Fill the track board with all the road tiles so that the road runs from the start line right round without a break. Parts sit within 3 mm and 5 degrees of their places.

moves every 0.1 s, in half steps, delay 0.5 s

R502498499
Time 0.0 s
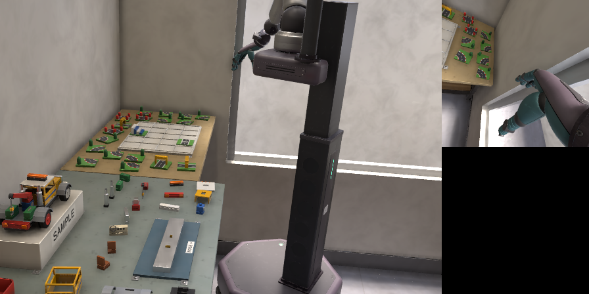C520 R533596778500600500415500552096t515488623i521606624m504606625r487607622l472604602e575464734

hold
Ri501500500r500489501l500498501
Ri502500500m501500500r500458494l502476507
R500500497i502500500m502500500r502437467l506446496
Rm502500500r503450447l507439468
Rr502477457l505462455
Rl501489465
Rl500500486
Rr500500498l500501494
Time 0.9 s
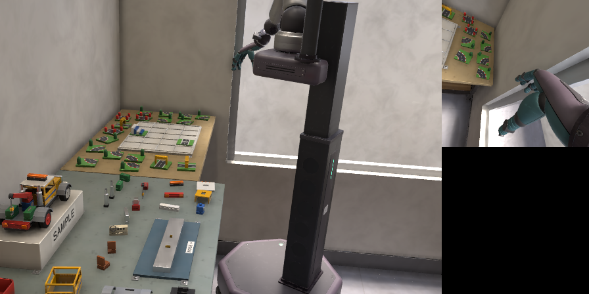C520 R533596778500600500415500552096t515488623i523605624m505606625r488562613l474577609e575464734

Rr500500498 B500500506
Rr500500498 B499501521
Rr500500498 B498502540
B497503553
Rr500500498 B497504555
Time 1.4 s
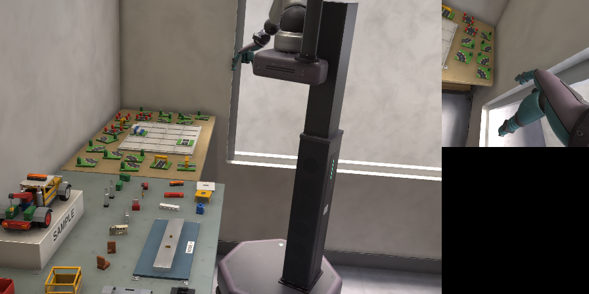C520 R533596778500600500415500552096t515488623i523606624m506606625r490539570l478538562e575464734

Rr500501499 B497503547
Rr500501499 B498502531
B500499515
B505495515
B511489530
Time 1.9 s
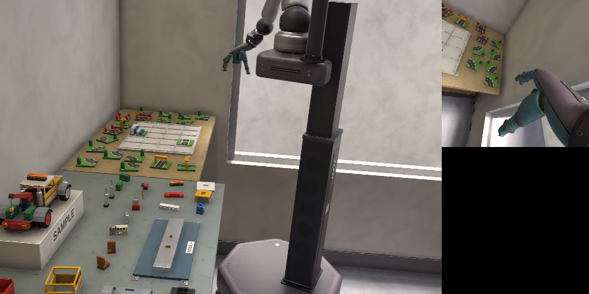C520 R519597768500600500408500540096t515488623i523606624m506606625r490539567l478539560e566464731

B517484549
B521480560
B523479565
B522479563
B518483554
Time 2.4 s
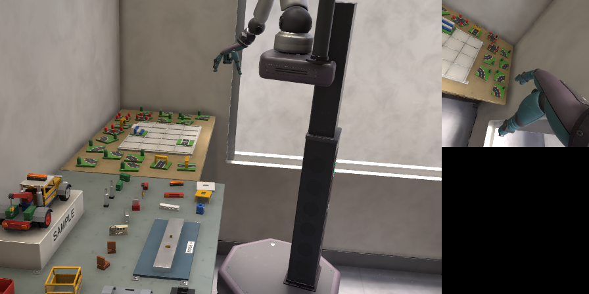C520 R509596763500600500405500531096t515488623i523606624m506606625r490540566l478539560e560464731

B513488538
B506494520
hold
hold
hold
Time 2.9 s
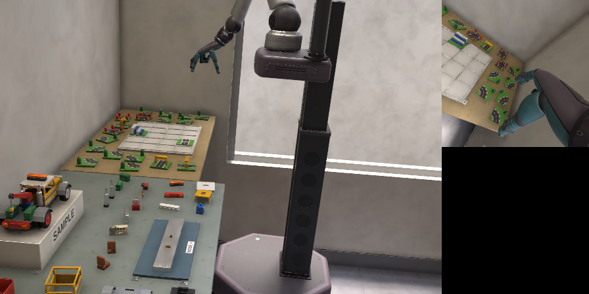C520 R483597758500600500400500509096t515488623i523606624m506606625r490540566l478539560e540464738

hold
hold
hold
hold
hold
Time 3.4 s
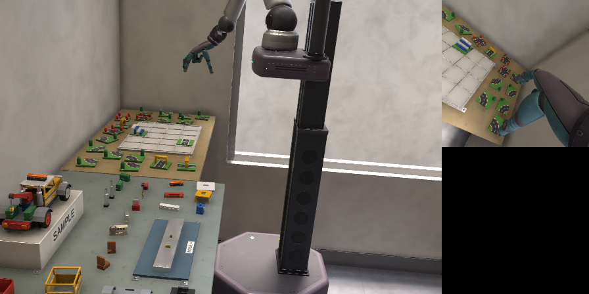C520 R480596756500600500400500506096t515488623i523606624m506606625r490540566l478539560e537464738

R500498500
R494498500502500499500
R482496500504500499500
R467494499506500498500e477498488
R453490497509500498500e466498481
R439488496509500498500e457498473
R426484489512500498500e453498466
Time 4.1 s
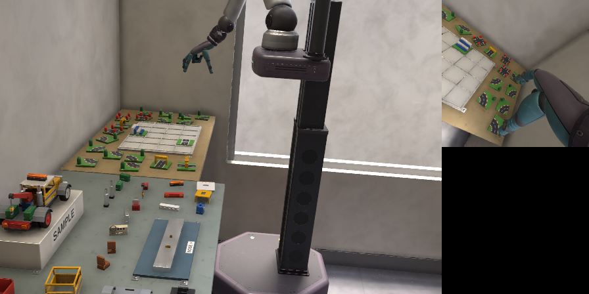C520 R479596757500600500400500506096t515488623i523606624m506606625r490540566l478539560e536464738

R412478482513500497500e448498460
R400472471514500498500e446496451
R391466461513500500500e443494444
R384462446513502503500e443496435
R381456430513502503500e445494428
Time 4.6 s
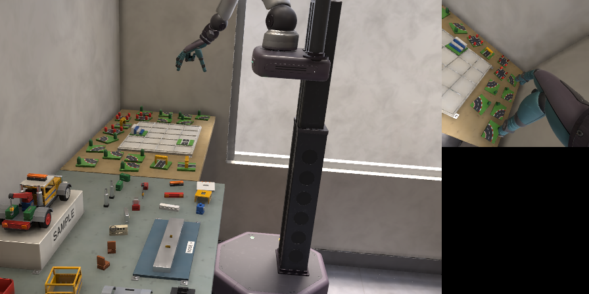C520 R468595757502600506400502506096t515488623i523606624m506606625r490540566l478539560e529464734

R383452413511500504500e450494425
R387448399508500504500e453494419
R392448384507498505500e459496417
R402448373e466496416
R414448366502498506500e473496418
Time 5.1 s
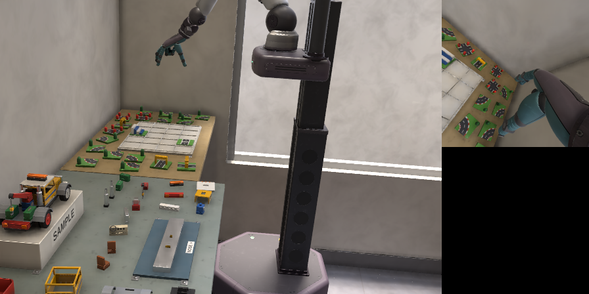C520 R444588748503599515400502507096t515488623i523606624m506606625r490540566l478539560e517463722

R427450363e480496420
R440452365500498506500
R452456374498498504500
R463460385498498504500
R476468400497498503500e499498452
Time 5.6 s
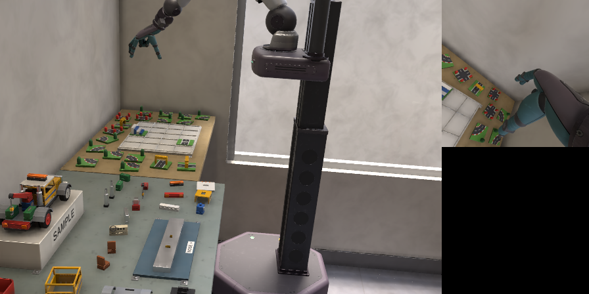C520 R420577723500598520400499506096t515488623i523606624m506606625r490540566l478539560e509462705

R484474419497498503500e499500459
R491482440e501500470
R496488464e499500483
R500494484e499500493
Re499500498
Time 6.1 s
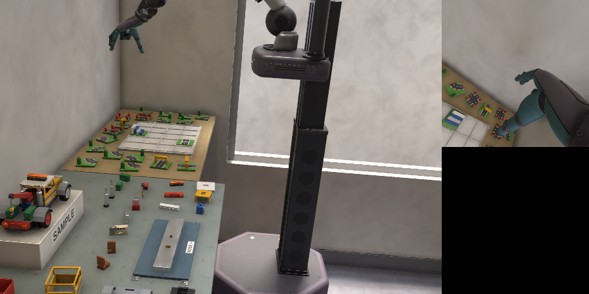C520 R409568696497598519400496505096t515488623i523606624m506606625r490540566l478539560e507462691

hold
hold
hold
hold
R505498503
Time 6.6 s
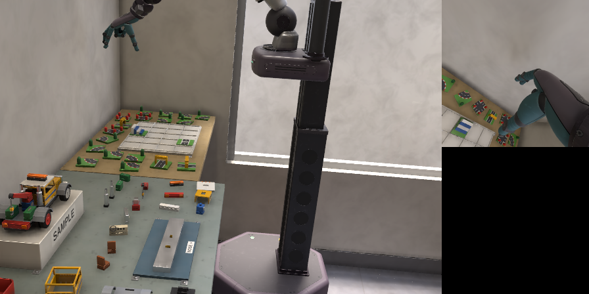C520 R408566687496598518400495504096t515488623i523606624m506606625r490540566l478539560e507461687

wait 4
R505482491497498500500t500511501i500485501m500488500
R508462475
R513432450496498498500t500514501i501488500m500488500
R519414429496498498500t500512500i501489500m500488500
R522406414494496500500t500512500i500488500m500488500
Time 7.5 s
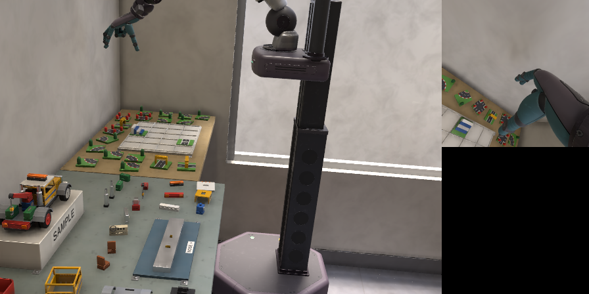C520 R408566688496598518400495504096t515488623i523606624m506606625r490540566l478539560e508461687

R522414408494496500500t500512500i500488500m500488500
R523436405493494498500t500511500i500488500m500488500
R523462405493496498500t500510500i500488500m500488500
R523484405493496498500t500509500i500488500m500488500
R523494405493496498500t500510500i500494500m500489500
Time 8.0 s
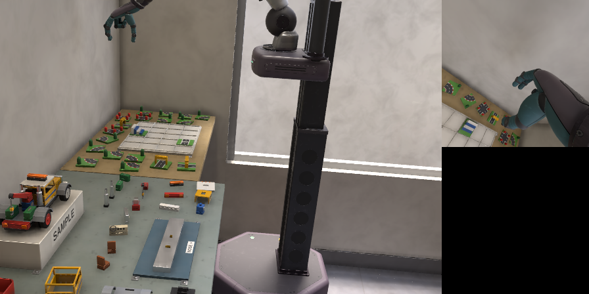C520 R410552676496599515400496503062t515507624i524583626m506586625r490540566l478539560e515457688

R521496407493496498500t500510500i500496500m500495500
R522498408493496498500t500502499i500497499m500498499l501500499
R522498408493496498500t501510497i499493498m500494498r500500498l501500498
R524500407494496500500t500503499i500498499m500498499r500500499l500500499
R524498407494496500500t501510498i499497499m500496499r500500498l500500498
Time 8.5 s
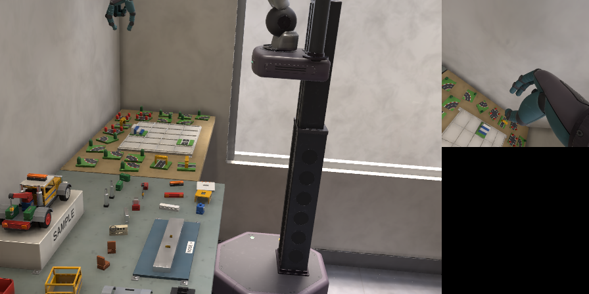C520 R415544655497599510400497499029t515523625i524566626m506568626r490540566l478539560e518455683

R524498407494496500500t501513497i499495499m500495498r500500497l500500497
R522498408493496498500t501511497i499495499l501501497
R522498408493494498500t499492503i501505502m500504502r500500502l500500502
R522498408493494498500r500500502l500500502
R521498412493496498500t499489503r500500502
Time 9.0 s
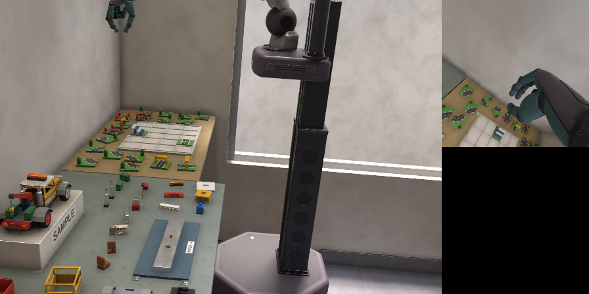C520 R419544634498600506400498497014t516533623i523561624m506562624r490540565l479539559e517456677

R518498431r500500501l500500501
R513498453497498500500e487512485
R509498477
hold
R503498500
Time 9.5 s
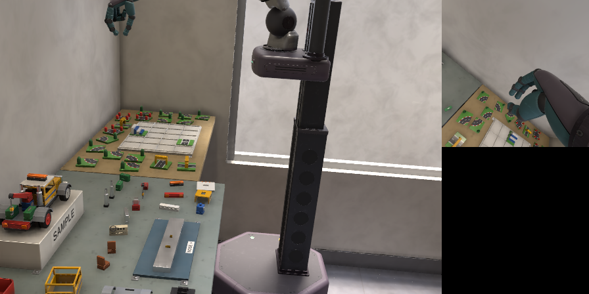C520 R423544613499600501400500493018t515531624i524563626m506564625r490540565l478539558e515459670

hold
hold
hold
R503502503
R503508503e497510500
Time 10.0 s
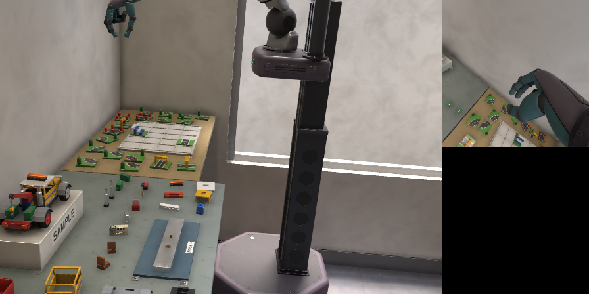C520 R424544606500600500400500492019t515530624i524564626m506564625r490540566l478539559e514460668

R503516503e499520498
R503524503e500528500
R503530503e500536500
R504538502e500542500
R503546503e499550498
R503554503e497554497
R501560502e496556495
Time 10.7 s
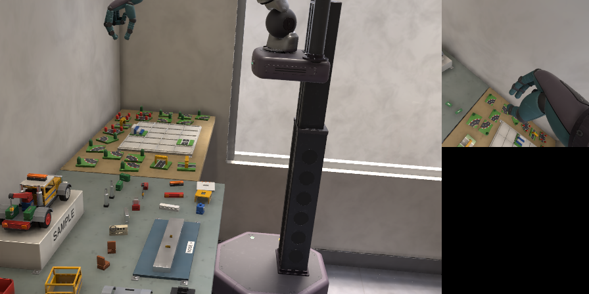C520 R424547606500600500400500492019t515530624i524564626m506564625r490540566l478539559e514463668

R503562500e496556495
R504554502e497554497
R503552503e499554498
R503548503e498554501
R503550503e497554500
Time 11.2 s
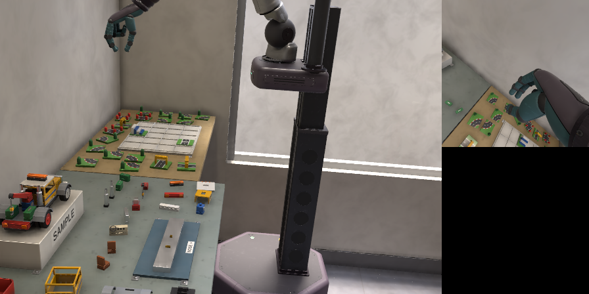C520 R424557606500600500400500492019t515530624i524564626m506564625r490540566l478539559e513473667

R503550503e499552498
R503548503e499552498
R504550502e499552498
R503548500e499552498
R501548502e499552498
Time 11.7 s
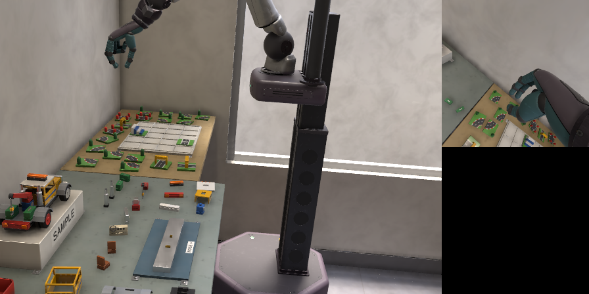C520 R424570606500600500400500492019t515530624i524564626m506564625r490540566l478539559e513485667

R501550502e499552498
R503550503e499552498
R503548503e500552500
R503546503e500552500
R503550503e499554498
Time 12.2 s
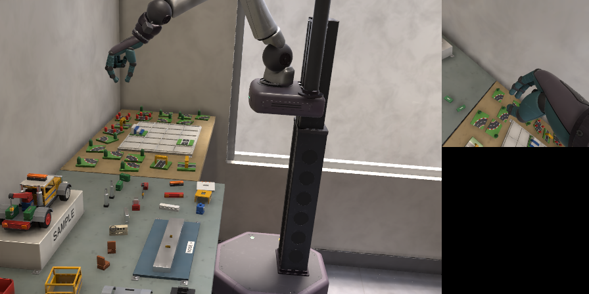C520 R424581606500600500400500492019t515530624i524564626m506564625r490540566l478539559e513496667

R503550503e499554498
R501550502e499554498
R503550500e497554500
R503550500e497554500
R503550503e500552500
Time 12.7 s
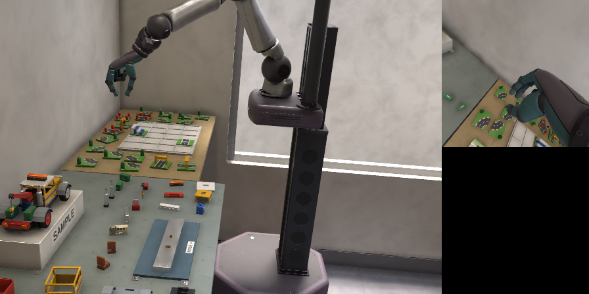C520 R424592606500600500400500492019t515530624i524564626m506564625r490540566l478539559e513507667

R503550503e499552498
R503548503e499552498
R503550500e499552498
R501548502e499552498
R501548502e499552498
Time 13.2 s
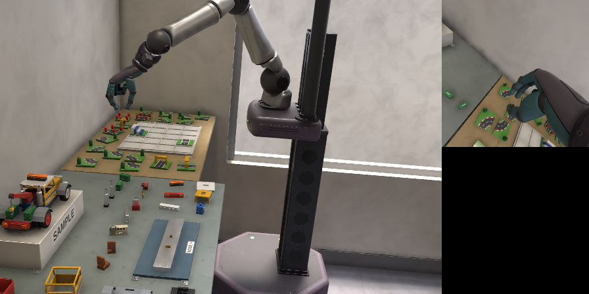C520 R424604606500600500400500492019t515530624i524564626m506564625r490540566l478539559e513519667

R503548503e500552500
R503548503e500552500
R503550503e499552498
R501548502e499552498
R501548502e499552498
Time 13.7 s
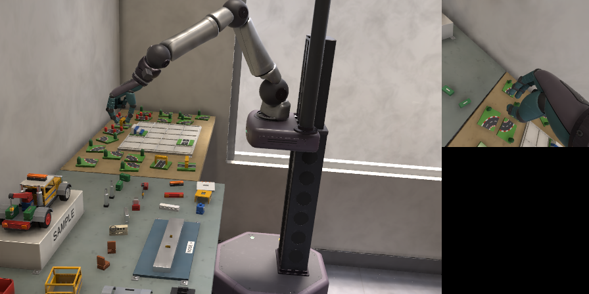C520 R424615606500600500400500492019t515530624i524564626m506564625r490540566l478539559e513530667

R503548500e498552501
R504548502e498552501
R503550503e499552498
R501550502e499552498
R501546502e499552498
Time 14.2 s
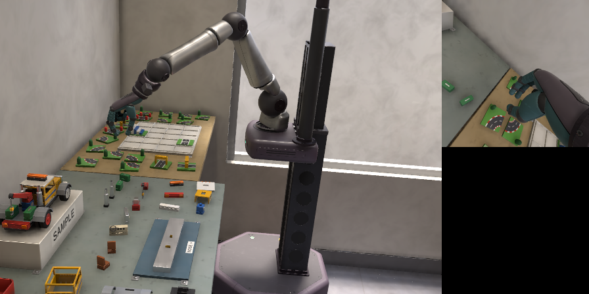C520 R424626606500600500400500492019t515530624i524564626m506564625r490540566l478539559e513541667

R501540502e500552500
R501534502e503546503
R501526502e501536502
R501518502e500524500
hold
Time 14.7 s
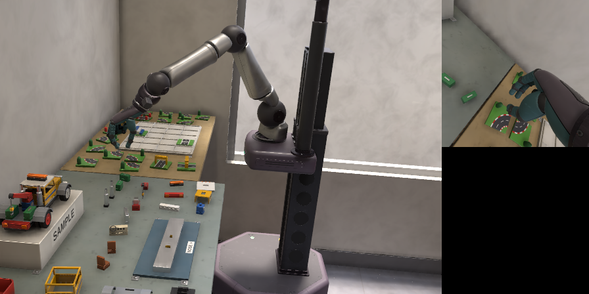C520 R424637606500600500400500492019t515530624i524564626m506564625r490540566l478539559e513552667

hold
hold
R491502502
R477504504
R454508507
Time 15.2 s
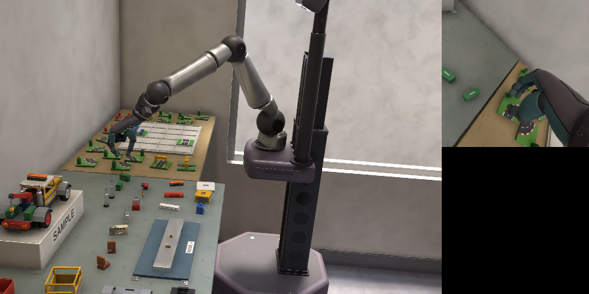C520 R424643606500600500400500492019t515530624i524564626m506564625r490540566l478539559e514559668

R438510510
R440512509499500498500
R454508507
R475504505
hold
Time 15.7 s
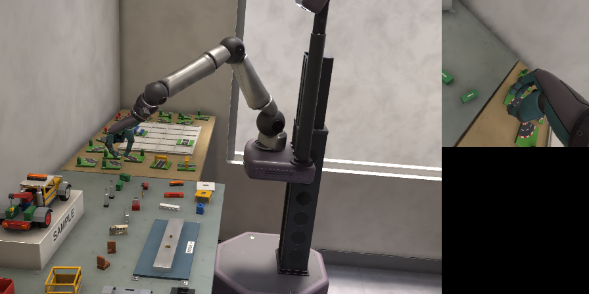C520 R421643607500600500400500492019t515530624i524564626m506564625r490540566l478539559e511561667

hold
hold
R491498502501500502500
R481498503
R481498503
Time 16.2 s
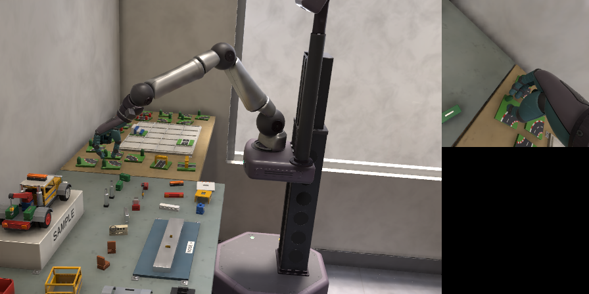C520 R411645608501600500400501492019t515530624i524564626m506564625r490540566l478539559e505566667

hold
hold
hold
R501512502
R503526500498502501500
R503534500
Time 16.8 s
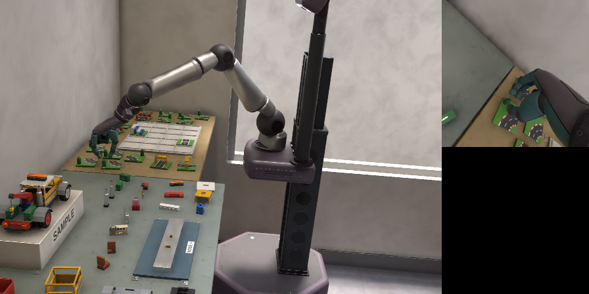C520 R408645608500600500400500492019t515530624i524564626m506564625r490540566l478539559e503567666

R503530500t500505500i500494500m500495500
R501522504
R501514502500500500500t500505500i500494500m500495500
R501506502t500504500m500496500
Rt500503499i499497499m500498499l501500500
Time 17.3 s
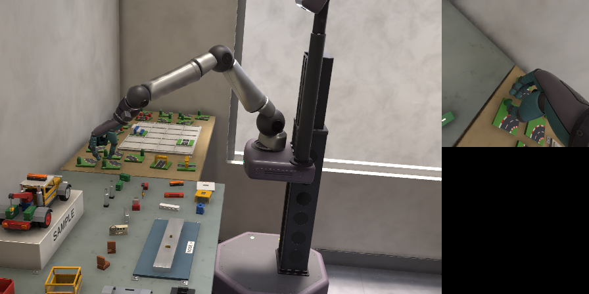C520 R409649608500600500400500493019t515530624i524564626m506564625r490540566l478539559e502568665

Rt500505498i499497498m500498498r500500497l501500498
Rt500506498i499496498m500496498
Rt500505499i500497499m500497499r500500497l500500497
R503494503t500504499i500497500r500501497
R503480503l500501498
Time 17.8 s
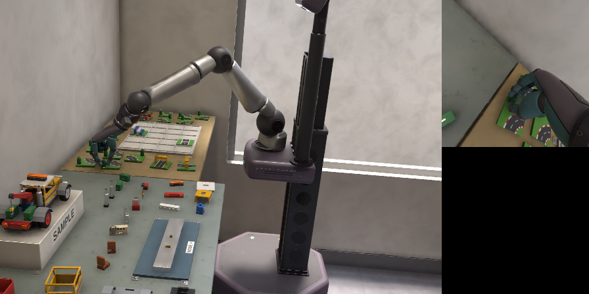C520 R408652608500600500400500493008t515535624i523557626m506559625r490540566l479539559e502569664

R503460503
R508436509500494500500
R517422520498488501500
R531432540498476501500
R545454554497466500500
R554478567496460498500
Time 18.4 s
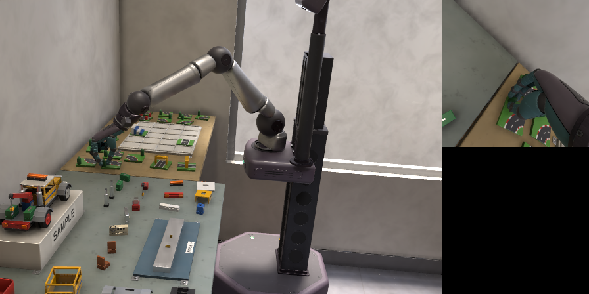C520 R408651608500600500400500493007t515535624i524556626m506558625r490541561l478540555e502568665

R556490570494456500500
R558496572494456500500
R558498572494454500500e526486606
R558498572496456498500t501506498r500501499e522494607
R556498573497454500500l500500499
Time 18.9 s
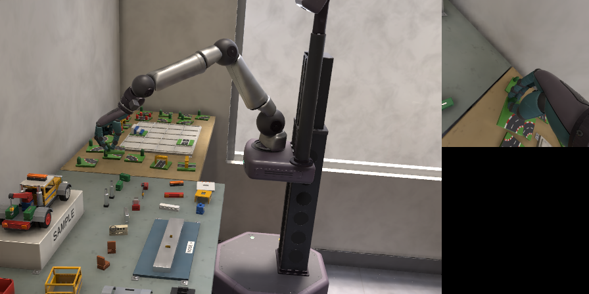C520 R414638615500600499402499478007t515535624i524556626m506558625r490541561l478540555e509560678

R558498572497454500500
R558500572496454498500m500497499r500500499
R558498572496456498500
R556498573494456500500
R558498572494454500500
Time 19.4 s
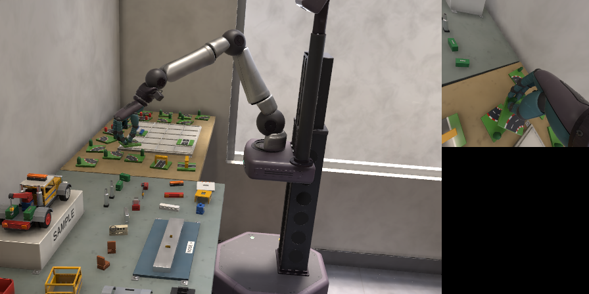C520 R426638630501600496415498447007t515535624i524556626m506558625r490541560l478540555e516556700

R556498573494454500500
R558498572496454498500
R558498572496454498500
R558498572496454498500
R555500572496454498500e517554577
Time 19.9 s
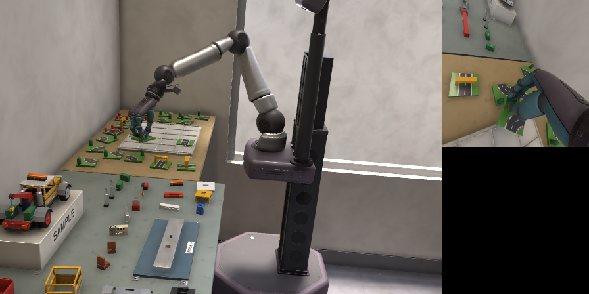C520 R438638645502600494437496422007t515535624i524556626m506558625r490541559l478540554e521560722

R555500572496456498500e517552570
R552500566496458498500
R542500553497466497500
R531500537499476498500
R517500520500486497500
